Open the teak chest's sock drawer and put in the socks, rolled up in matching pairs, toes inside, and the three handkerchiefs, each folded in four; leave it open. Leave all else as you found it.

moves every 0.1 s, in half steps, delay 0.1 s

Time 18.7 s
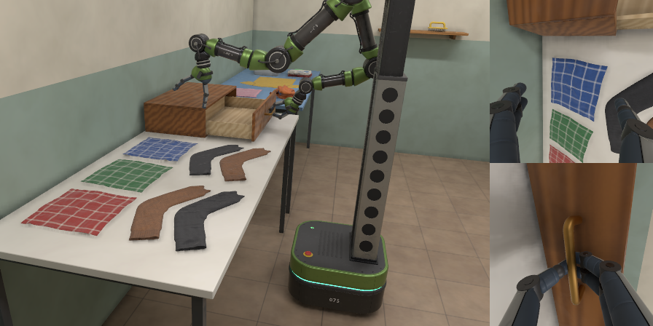C522 R539643788412542521459409510000t500497642i512501644m488501644e663576767 L442605702454588511586547480126t500575645i512426647m488426647e537558680

R523494498
R523494498
R523496498
R525496497
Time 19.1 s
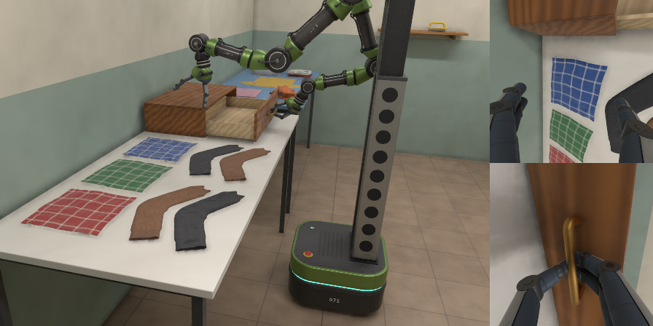C522 R542643788412542521459409509000t500497642i512501644m488501644e665575767 L442604702454588511586547480126t500575645i512426647m488426647e537558680

R525494497
R525494497i500483490
R525494497
R525496497
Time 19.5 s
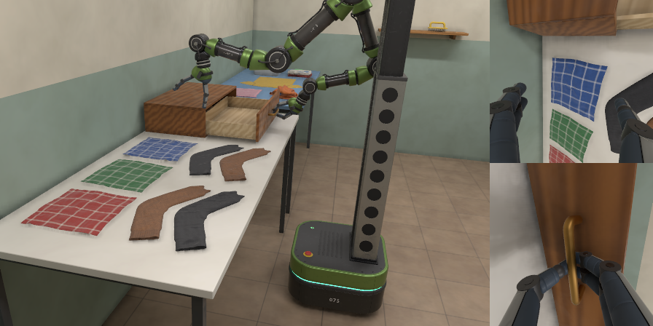C522 R544643787412542521459409509000t500497642i512501644m488501644e667574767 L442604702454588511586547480126t500575645i512426647m488426647e537558680

R522496496
hold
R513494499
hold
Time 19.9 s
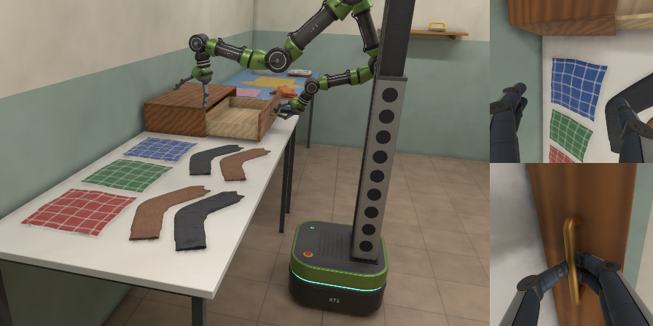C522 R546643787412542521459409509000t500497642i512501644m488501644e669573767 L442604702454588511586547480126t500575645i512426647m488426647e537558680

hold
R506496500t500516491i500487493m500487493
R504496500t500506497i500495498m500495498
R503496501t500499500i500501500m500501500
Rt500498500i500502500m500502500
R503496501t500489501i500512501m500512501
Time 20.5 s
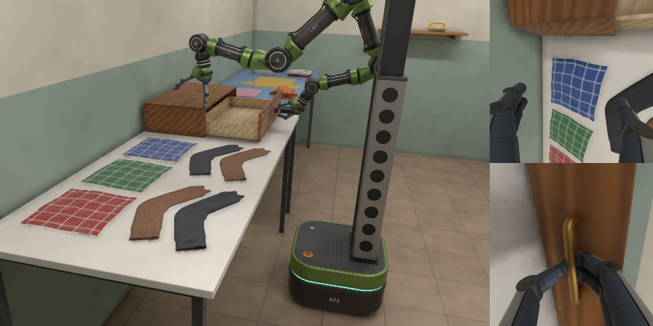C522 R546643787412542521459409509000t500495643i512503644m488502644e669573767 L443604702454588511586547480126t500575645i512426647m488426647e537558680

Rt500480502i500519502m500519502
Rt500477502i500519502m500520502
Rt500487501i500514501
hold
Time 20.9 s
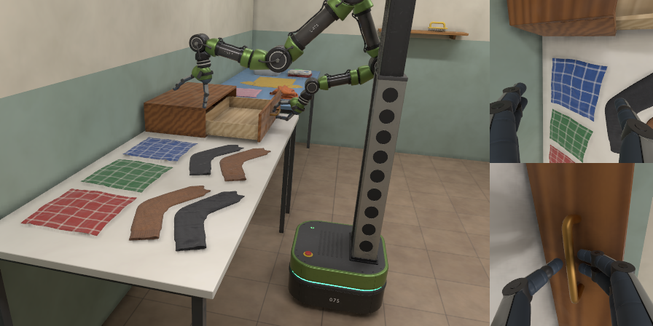C522 R546643787412542521459409510027t500475645i512520646m488520646e669573766 L443604702454588511586547480126t500575645i512426647m488426647e537558680

hold
E508500
E531501
Rm500502500 E564503
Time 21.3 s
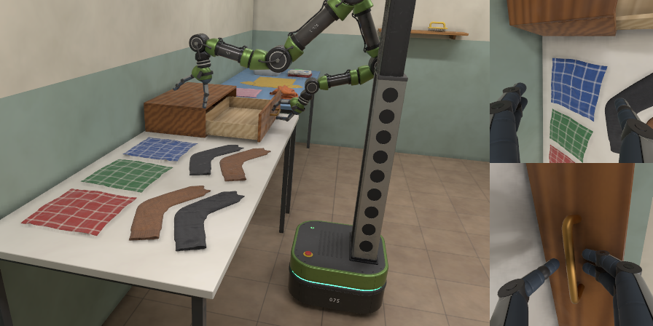C522 R546643787412542521459409510034t500473645i512524646m488524646e669573766 L443604702454588511586547480126t500575645i512426647m488426647e537558680

E597505
E619506
Rm500502501 E624506
E610505
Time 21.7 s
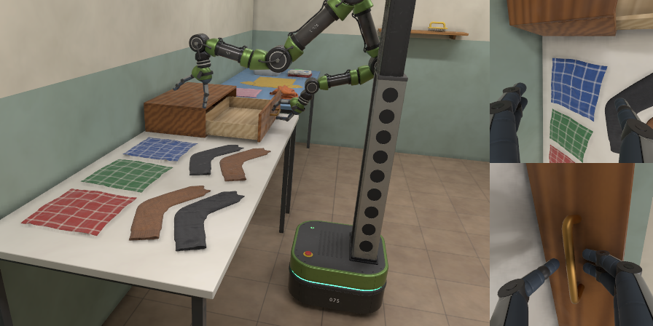C522 R546643787412542521459409510034t500473645i512524646m488524646e669573766 L443604702454588511586547480126t500575645i512426647m488426647e537558680

E579503
hold
hold
hold
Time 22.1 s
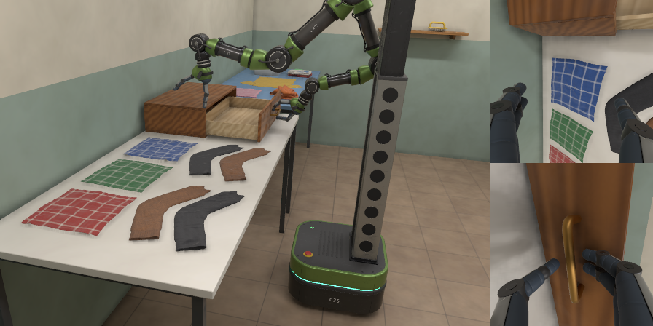C522 R546643787412542521459409510034t500473645i512524646m488524647e669573766 L443604702454588511586547480126t500575645i512426647m488426647e537558680

hold
Rm500503501
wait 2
R514494497
R531488493
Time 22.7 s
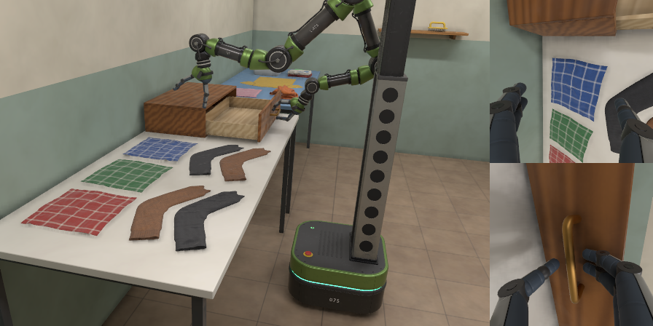C522 R546643787412542521459409510034t500473645i512524646m488524647e669573766 L443604702454588511586547480126t500575645i512426647m488426647e537558680

R555476487m500502500
R569468484498502499500m500499499
R562460486491512494500
R544456492485524488500
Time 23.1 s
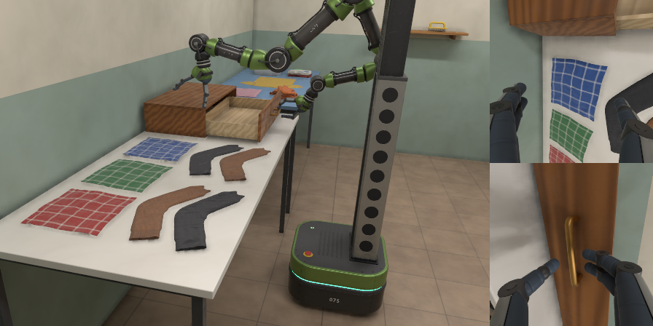C522 R555639785412543522459410510035t500473645i512524646m488526647e675569767 L443604702454588511586547480126t500575645i512426647m488426647e537558680

R528454500481532482500
R519452507480536479500
R516452513478536479500
R517454517478536479500
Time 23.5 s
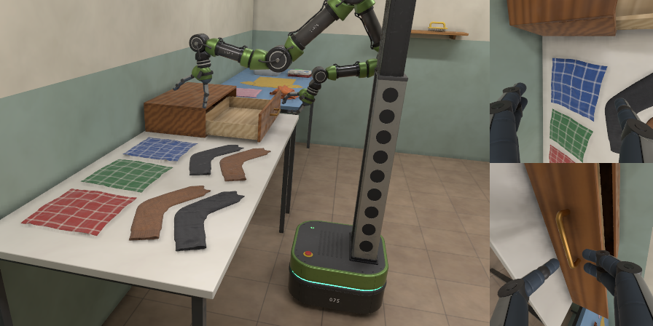C522 R560632786422554531453416528034t500473645i512524646m488525646e679567771 L443604702454588511586547480126t500575645i512426647m488426647e537558680

R516454519478536479500
R515456523478538479500
R514460525478538480500
R510462528480536481500
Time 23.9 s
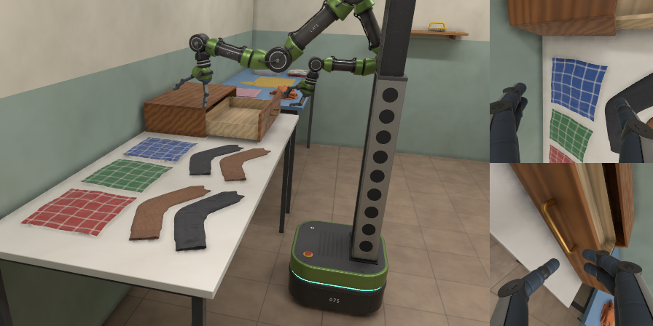C522 R563625789437567539451427548034t500473645i512524646m488525646e676569767 L443604702454588511586547480126t500575645i512426647m488426647e537558680

R510468530480536479500
R508470529478536479500
R506476528477538487500
R506480528478540496500
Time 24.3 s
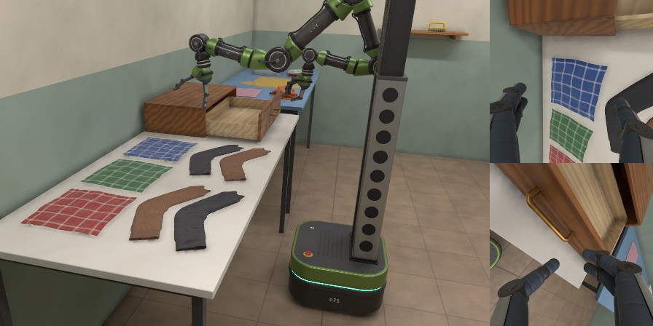C522 R564620794454579541456440566034t500473645i512524646m488525646e667574762 L443604702454588511586547480126t500575645i512426647m488426647e537558680

R505482530478542502500
R505482530479542505500
R503482531479540505500
R500486528483536506500
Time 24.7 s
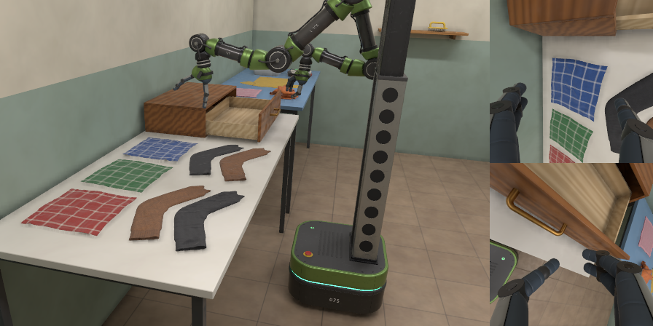C522 R565617799464584540474449582034t500473645i512524646m488525646e660576758 L443604702454588511586547480126t500575645i512426647m488426647e537558680

R501492520488524504500
R501496509
hold
hold
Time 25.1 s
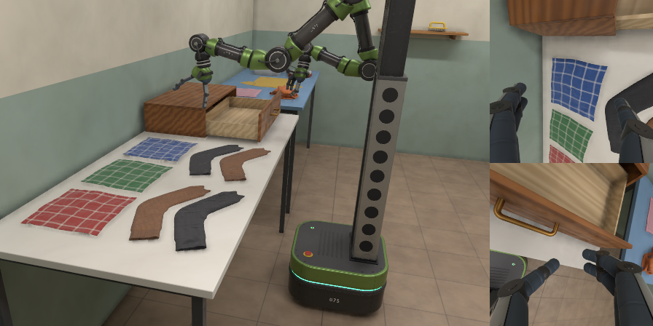C522 R565616802467586539486455588034t500473645i512524646m488525646e655578756 L442604702454588511586547480126t500575645i512426647m488426647e537558680

hold
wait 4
B500502500
B501506500
R503500499 B501513500
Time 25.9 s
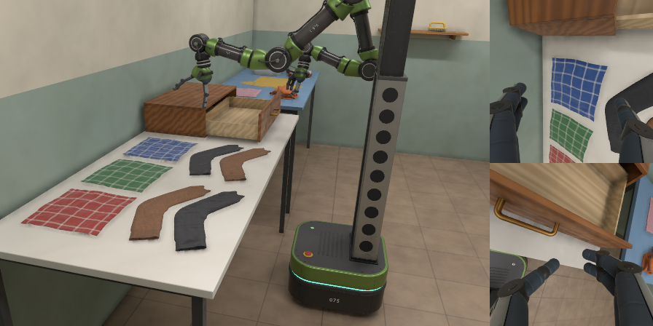C522 R565616802467586539486455588034t500473645i512524646m488525646e655578756 L442604702454588511586547480126t500575645i512426647m488426647e537558679

B502520500
B502528500
B503534500
B504541500
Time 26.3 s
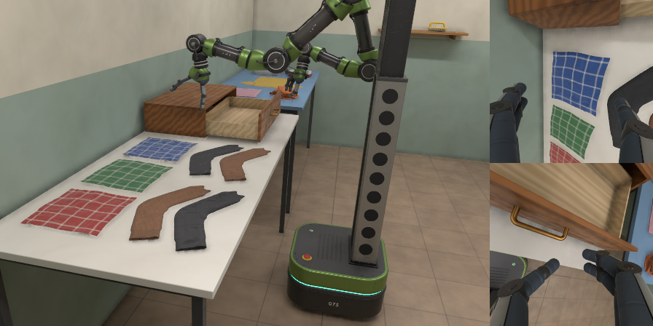C522 R562616793467586539486455588034t500473645i512524646m488525646e653578748 L440604693454588511586547480126t500575645i512426647m488426647e534558672

B505546500
B505551500
B505555500
B506560500
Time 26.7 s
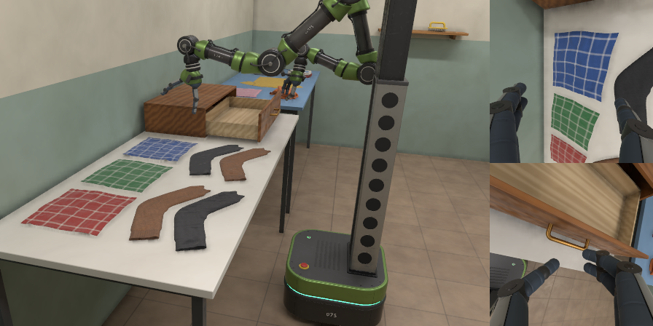C522 R556616774467586539486455588034t500473645i512524646m488525646e647578731 L433604674454588511586547480126t500575645i512426647m488426647e528558654

B506564500
B506567500
B506569499
B507571499
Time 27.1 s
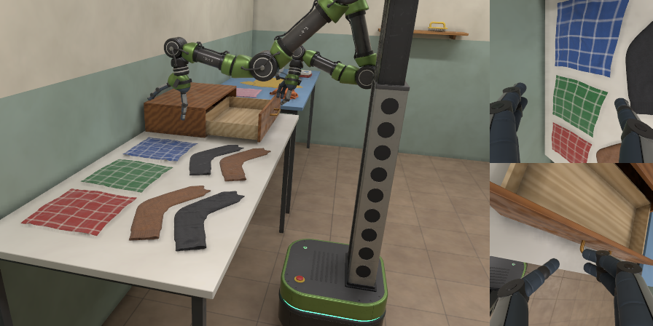C522 R547616748467586539486455588034t500473645i512524646m488525646e638578705 L424604648454588511586547480126t500575645i512426647m488426647e520558629

B507572500
B507572500
B507571500
B507570500
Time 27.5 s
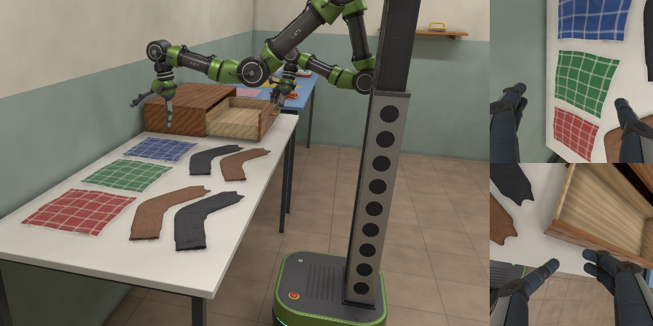C522 R537616719467586539486455588034t500473645i512524646m488525646e629578677 L414604620454588511586547480126t500575645i512426647m488426647e510558601

B507568500
B506565500
B506562500
B505558500
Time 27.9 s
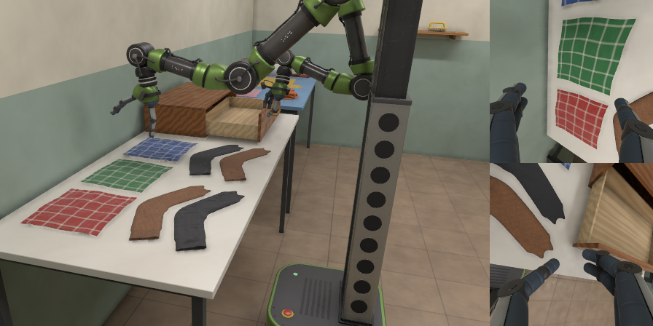C522 R528616692467586539486455588034t500473645i512524646m488525646e619578649 L405604593454588511586547480126t500575645i512426647m488426647e500558573

B505553500
B504548500
B504543500
B504537500
